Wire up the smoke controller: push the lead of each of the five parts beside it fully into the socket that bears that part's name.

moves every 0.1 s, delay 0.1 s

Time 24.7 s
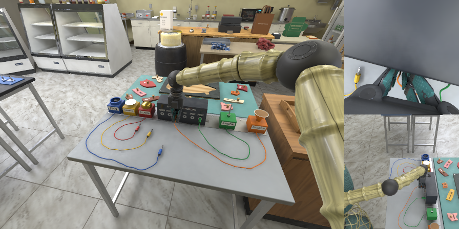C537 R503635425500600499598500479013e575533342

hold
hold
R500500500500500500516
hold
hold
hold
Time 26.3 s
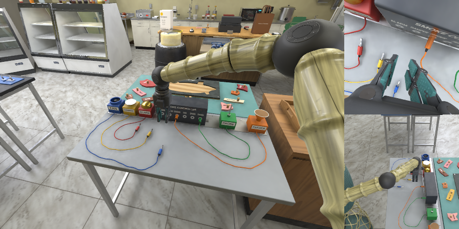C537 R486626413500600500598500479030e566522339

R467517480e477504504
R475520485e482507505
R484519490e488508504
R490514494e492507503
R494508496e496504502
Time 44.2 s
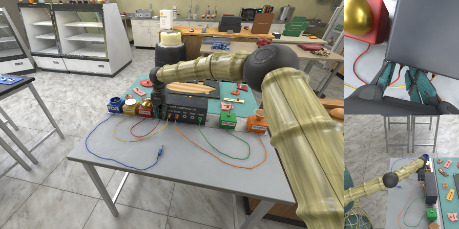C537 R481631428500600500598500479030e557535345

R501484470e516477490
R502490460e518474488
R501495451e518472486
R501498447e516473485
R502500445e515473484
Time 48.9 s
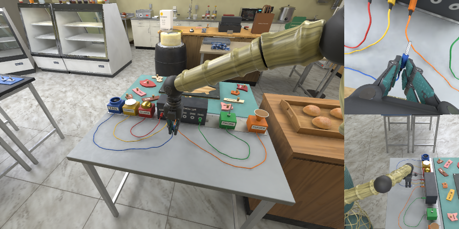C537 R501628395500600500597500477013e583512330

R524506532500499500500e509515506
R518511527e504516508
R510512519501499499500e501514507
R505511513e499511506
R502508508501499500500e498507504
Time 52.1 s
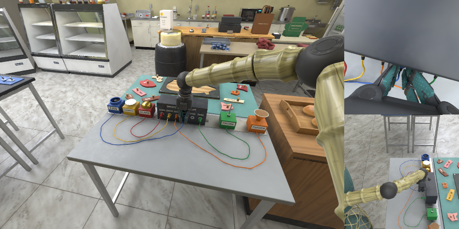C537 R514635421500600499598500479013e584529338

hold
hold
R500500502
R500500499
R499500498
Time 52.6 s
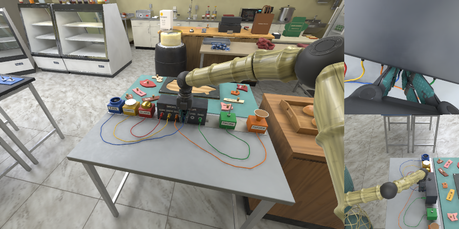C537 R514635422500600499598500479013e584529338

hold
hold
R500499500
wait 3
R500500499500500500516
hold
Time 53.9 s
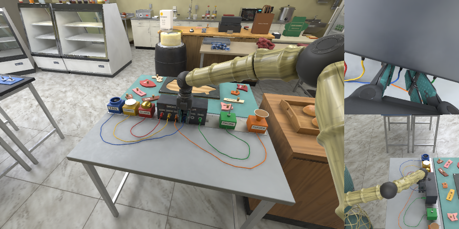C537 R514635421500600500598500479030e584528338

R498483495
R498479492
R497476487e506484490
R496473481e508481488
R495471474e508476485
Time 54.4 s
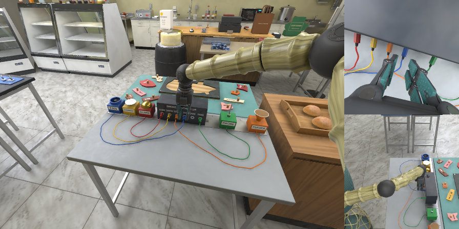C537 R513624416500600500598500479030e585521334

R494471471e507474483
R494475473e506478484
R495479477e505482487
R496484481e504486490
R497488487e503490493
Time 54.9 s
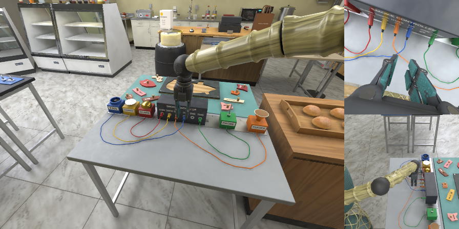C537 R510610402500600500598500479030e589509325

R498492492e502495496
R499495496
hold
hold
hold
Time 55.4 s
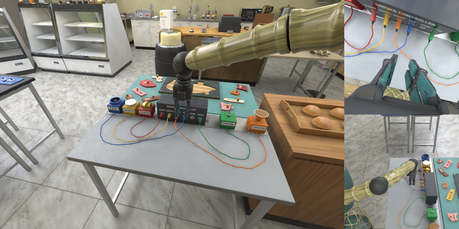C537 R509607399500600500598500479030e590505323

hold
hold
hold
hold
hold
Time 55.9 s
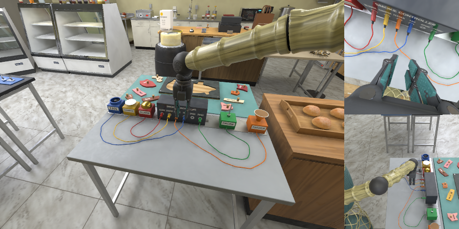C537 R509607399500600500598500479030e590506323

done
